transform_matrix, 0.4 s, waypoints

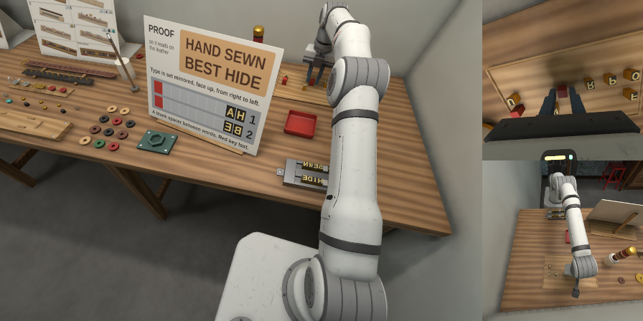R 781 107 31, 0 0 -100, -14 -99 0, 26. Base. Camera -8 170 541, 54 16 -83, 29 -96 0
matrix: 0.990 -0.140 -0.002 0.781 -0.140 -0.990 0.000 0.107 -0.002 0.000 -1.000 0.031; gripper: 0.026
base: 0.000 0.000 0.000

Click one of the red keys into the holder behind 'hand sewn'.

matrix: 0.990 -0.139 -0.002 0.781 -0.139 -0.990 0.000 0.107 -0.002 0.000 -1.000 0.031; gripper: 0.009
